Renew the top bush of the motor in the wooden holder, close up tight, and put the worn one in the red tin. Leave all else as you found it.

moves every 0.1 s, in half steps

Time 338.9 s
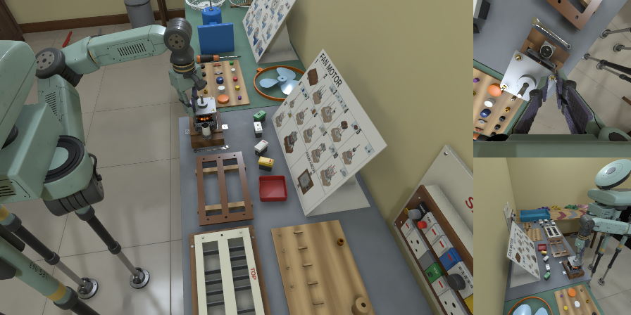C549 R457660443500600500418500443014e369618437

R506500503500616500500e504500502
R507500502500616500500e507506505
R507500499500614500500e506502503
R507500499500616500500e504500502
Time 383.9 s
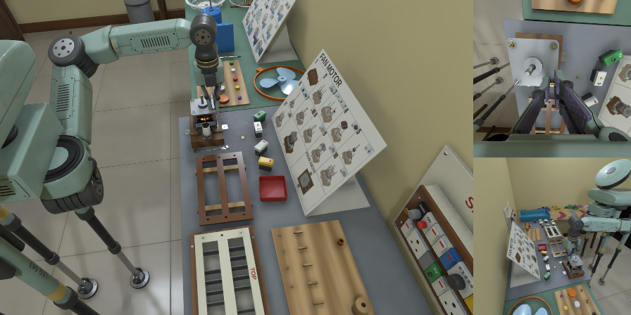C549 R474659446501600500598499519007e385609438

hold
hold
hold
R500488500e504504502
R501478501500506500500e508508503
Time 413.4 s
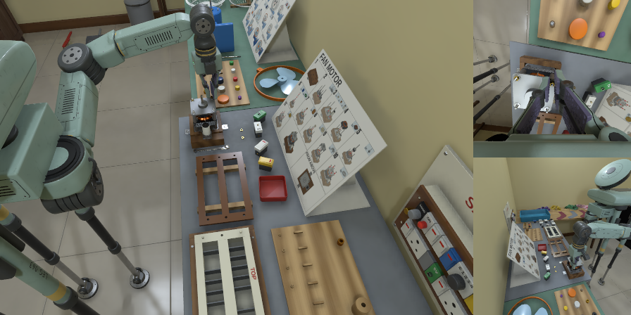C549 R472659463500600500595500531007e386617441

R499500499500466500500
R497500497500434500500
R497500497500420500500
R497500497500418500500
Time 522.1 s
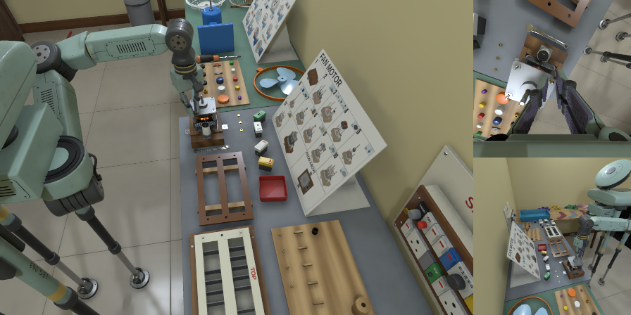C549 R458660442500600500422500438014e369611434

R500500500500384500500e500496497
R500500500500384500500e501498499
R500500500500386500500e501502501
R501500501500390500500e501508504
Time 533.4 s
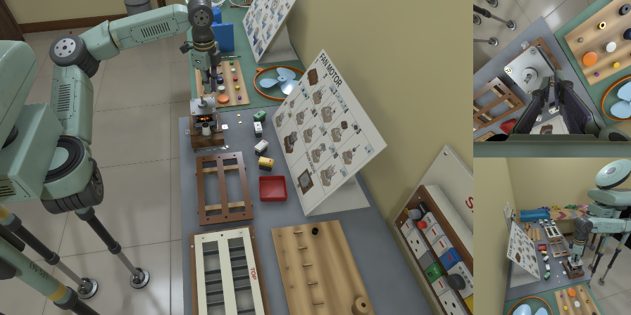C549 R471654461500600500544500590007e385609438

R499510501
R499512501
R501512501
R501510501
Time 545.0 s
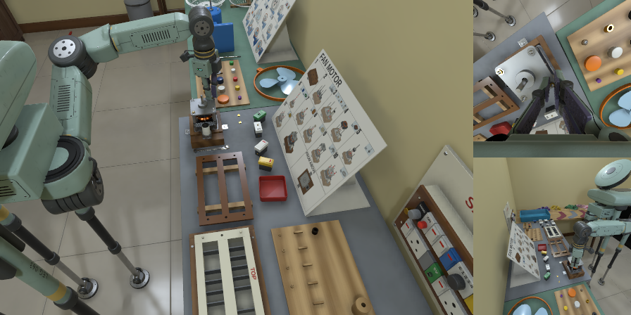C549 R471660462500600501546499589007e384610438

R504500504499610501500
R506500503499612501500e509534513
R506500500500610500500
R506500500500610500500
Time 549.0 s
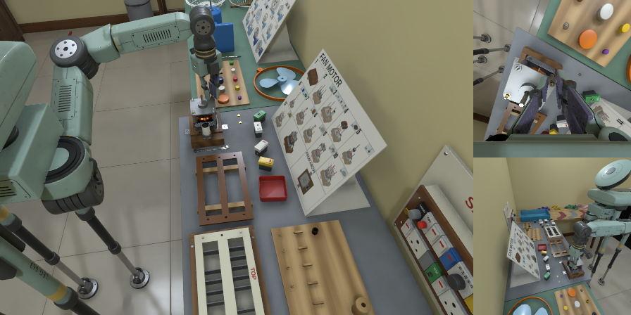C549 R471660462500600500575500566014e385610438

R496500496500390500500e496502501
R497500494500396500492
R497500497500436500500
R499498499500478500500
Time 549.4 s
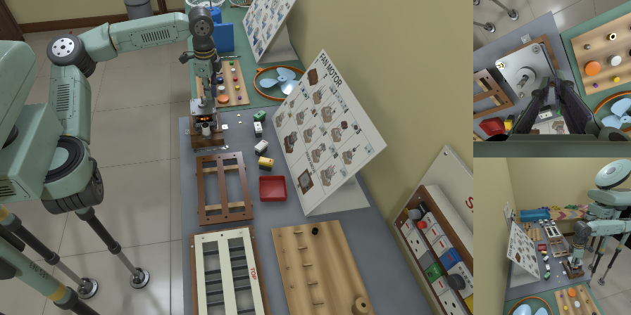C549 R471660461500600501524499597009e384609437

hold
hold
R500500500500500500497
hold
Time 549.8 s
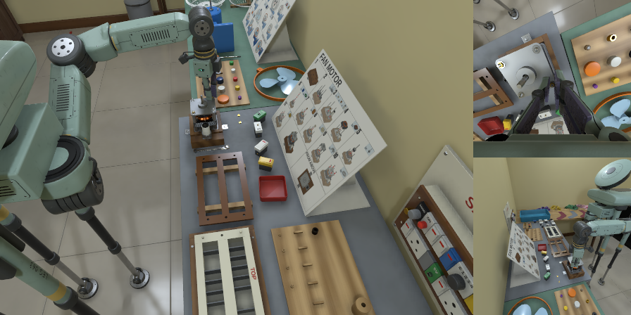C549 R471660461500600501524499597008e384609437

hold
R501500501500548500500
R503500503500594500500
R504500504499608501500
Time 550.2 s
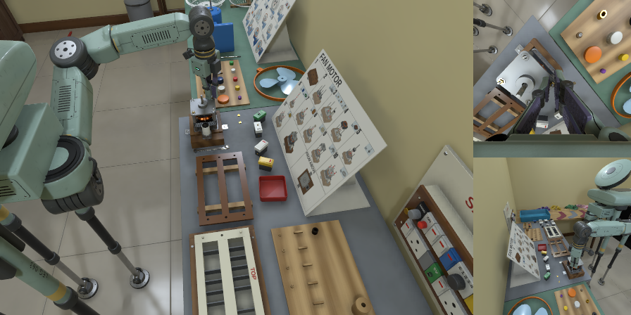C549 R471660462500600500564500577007e384611438

R504500504500610500500
R506500503500612500500
R506500500500612500500e511532512
R506500500500610500500
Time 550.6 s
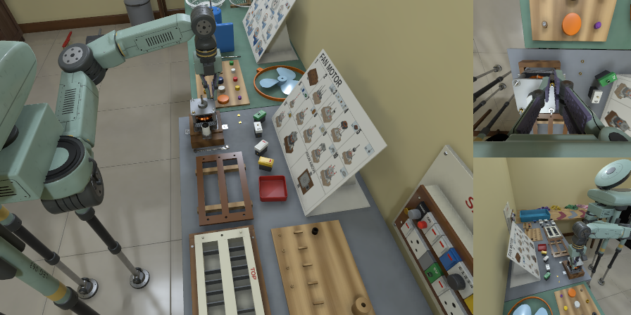C549 R472660463500600500599500515007e386617441

R507500499500612500500
R506500497500610500500e503498500
R506500497500610500500
R504500496500612500500
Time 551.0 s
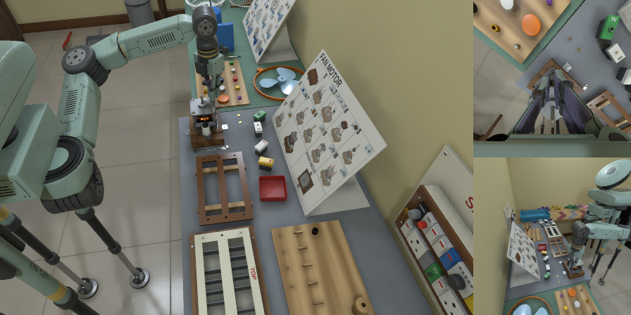C549 R473660462500600501578501437007e388619442

R503500494500614500500e503498500
R503500494499610501500e499486496
R502500493499610501500
R500500494500610500500e500510503
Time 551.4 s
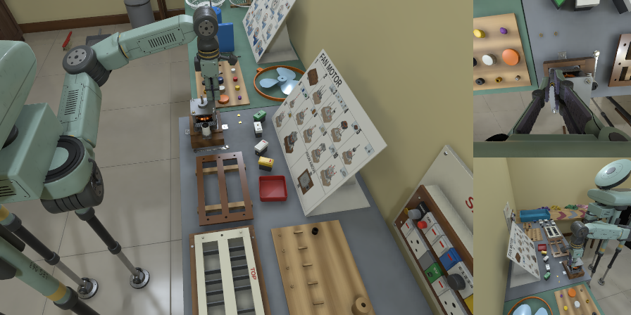C549 R474660461500600500494500400007e388619442

R499500493500610500500e494494497
R497500494500612500500
R497500494500610500500e496506501
R496500496499610501500e494492497
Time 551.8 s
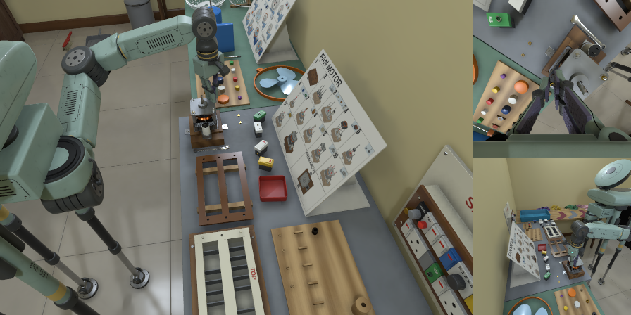C549 R473660460500600501421501438007e387620442

R494500497499602501507
R496500498500562500500
R499500499500524500500
hold
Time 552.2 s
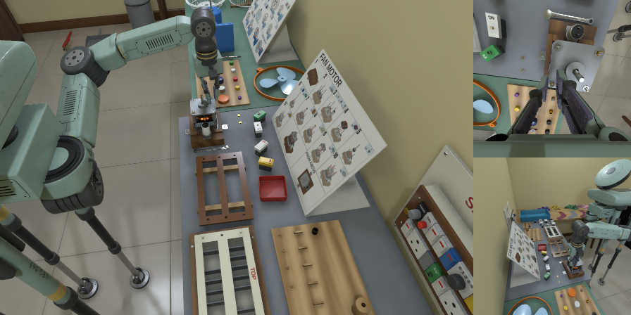C549 R473660459500600500404500473014e386620442

R500500500500492500500
R503500503500452500500
R504500504500410500500
R506500503500390500500e502468490
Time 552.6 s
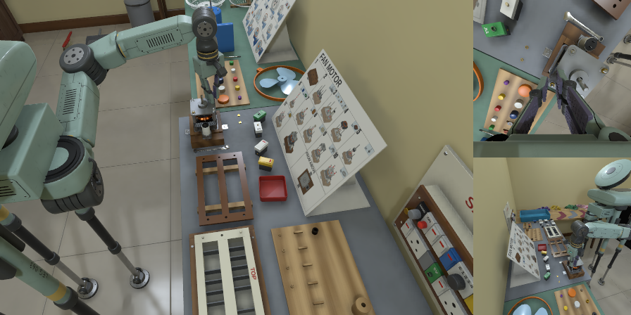C549 R473660460500600500426500433014e387618441

R504500504500386500500
R503498506500386500500
R500498506500388500500
R500500506501386499500e497486494
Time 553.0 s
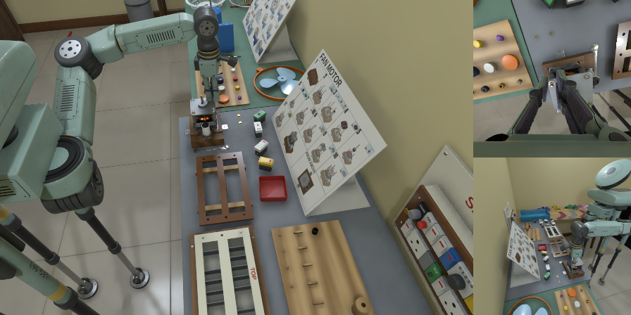C549 R474660461499600500502500400014e387611439

R500500506501386499500e497502500
R497500506500388500500
R497500506500388500500e497502500
R496500504500384500500
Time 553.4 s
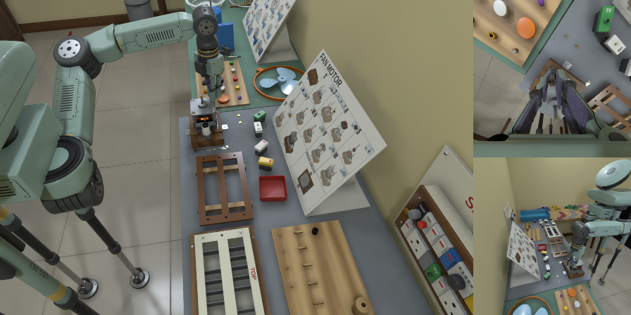C549 R473660462500600500577500436014e387611438

R496502504500386500500e494496497
R494500503500386500500e493506501
R494498500500388500500
R494500500500386500500e493506501
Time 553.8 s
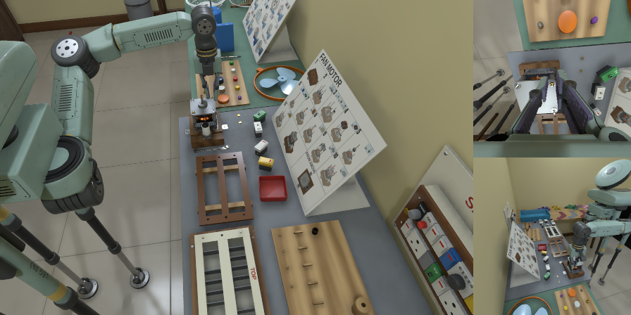C549 R472660463500600500600500506014e386610438

R494500497500386500500
R494500497500386500500e493500498
R494500497500386500500e496504501
R496502496500386500500e494500500
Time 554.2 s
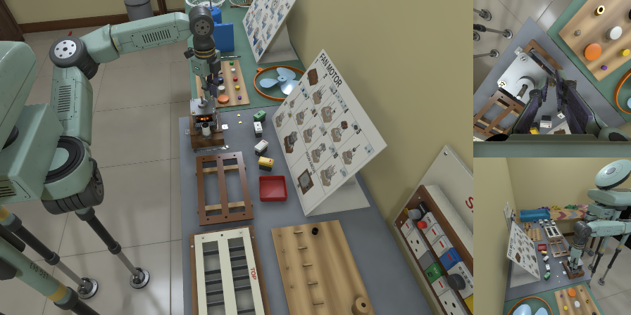C549 R471660462500600500552500585014e384611438

R497502494500394500486e497506503
R499502496500432500500
hold
hold
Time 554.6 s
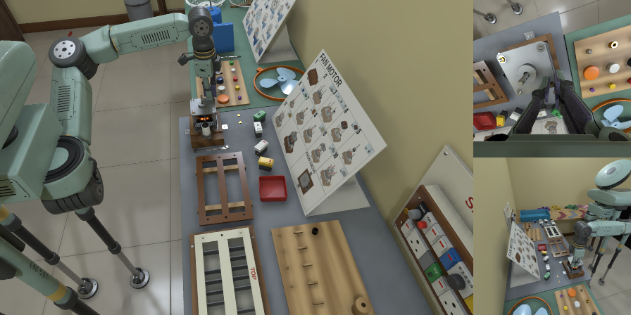C549 R471660461500600500514500599008e384611438

hold
hold
hold
hold
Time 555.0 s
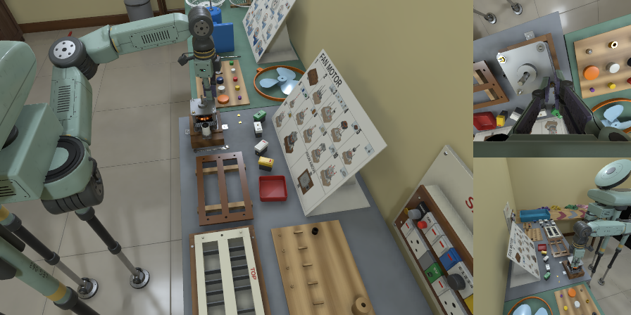C549 R471660461500600500514500599007e384611438

hold
hold
R501502501500546500500
R503502503500592500500
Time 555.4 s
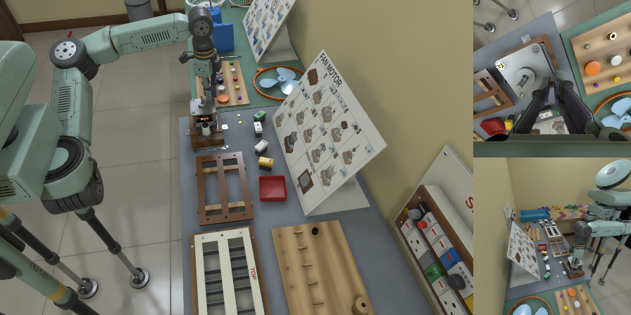C549 R471660462500600500535500594007e384612438

R504502504500610500500e508536515
R504502504500612500500
R506502503500610500500
R506502500500612500500
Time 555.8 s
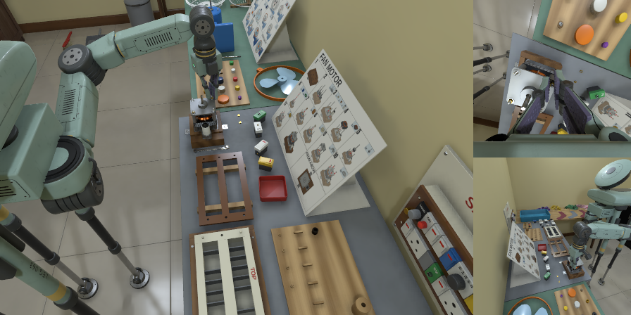C549 R472660463500600500592500538007e386618441

R506502500500610500500e508506503
R506502500500606500500e504494499
R504502499500580500500
R503502497500554500500
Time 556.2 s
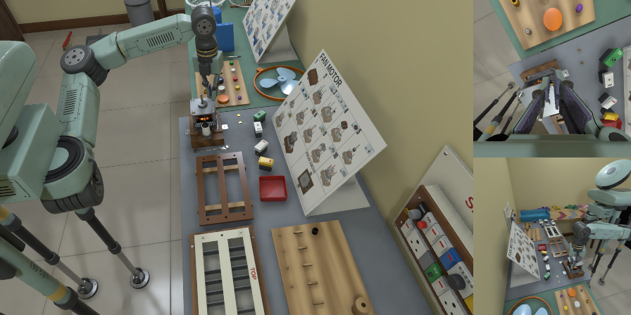C549 R473660463500600500597500477007e387619441

R501502499500540500500
R501502499500536500500
R501502499500536500500
R503502497500542500500
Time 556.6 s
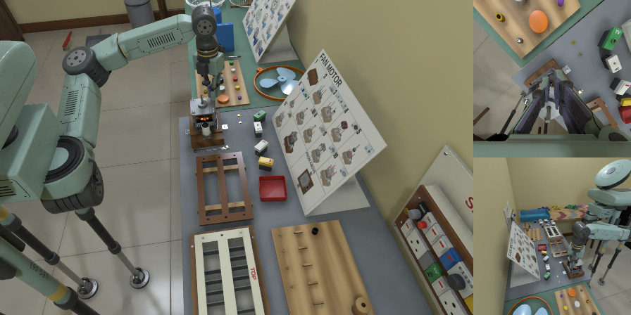C549 R473660462500600500585500447007e387620442

R502502496500568500500e500488497
R503502494500594500500
R503502494500608500500
R502502493500604500500e503500500
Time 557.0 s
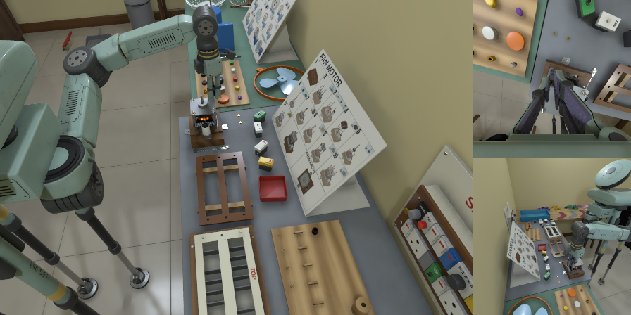C549 R474660461500600500532500405007e388620442

R500502494500572500500e499486496
R500502497500536500500e499486496
R499502499500520500500
R499502499500516500500
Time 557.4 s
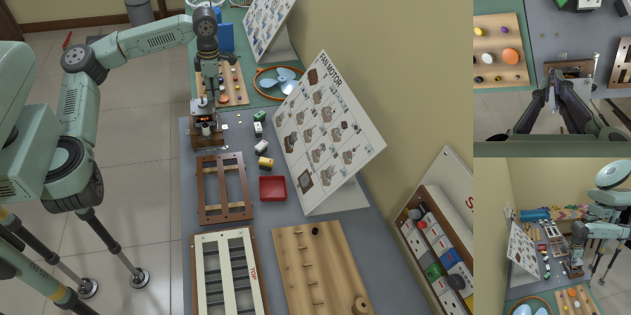C549 R474660461501600500505500400007e387618441

R499502499500516500500
R499502499500516500500
R500500500500494500500
R500500500500488500500
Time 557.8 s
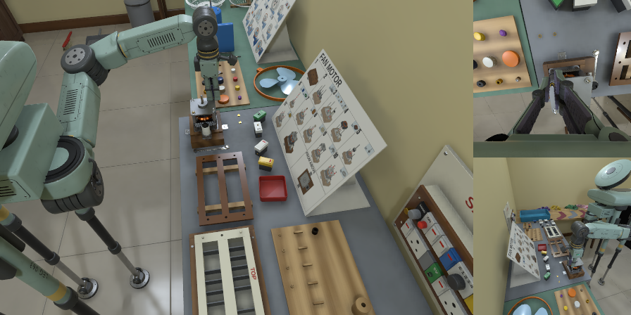C549 R474660461501600500503500400007e387618441

hold
hold
hold
R500502500500516500500
R499502499499530501500
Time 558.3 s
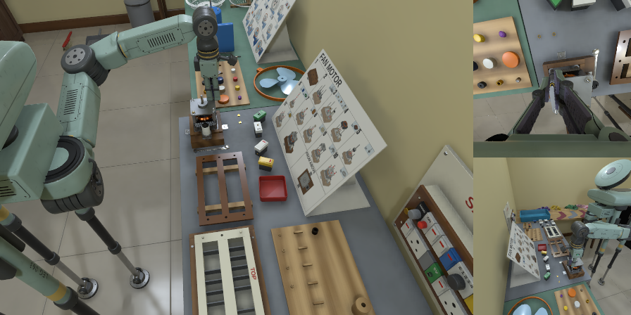C549 R474660461501600500496500400007e387619441

R499502499500536503500
R499502499501538501500
R499502499500540500500
R497502500500538500510
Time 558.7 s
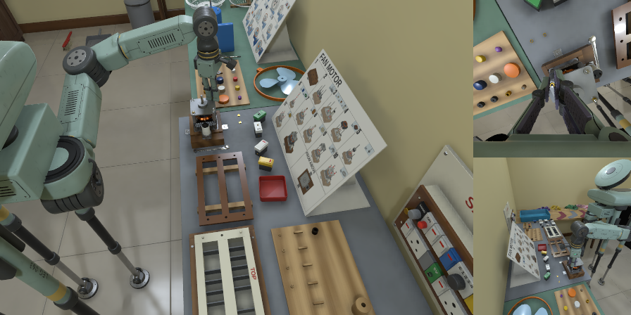C549 R474660460500600500469500405007e388620442

R499502501500524500507
R499502501
hold
hold
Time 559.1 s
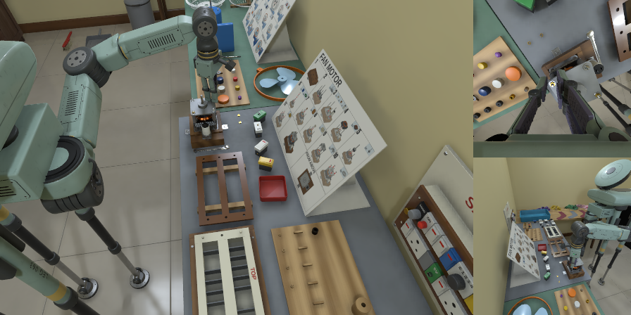C549 R473660461500600500463500407015e388621442

hold
hold
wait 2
R501488499500498500500
R504476499500490500500
